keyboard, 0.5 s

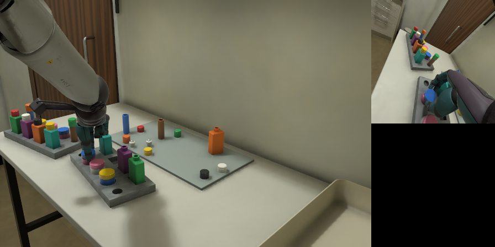R -243 378 766, -5 99 11, -26 -12 96, 28, tips 15 24 124, 24 67 125, 7 67 125, -10 43 56, -22 41 51. Base. Camera 430, 0 37 93, 100 -1 0

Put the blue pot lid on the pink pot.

> f2 w1 k3 l1 x15
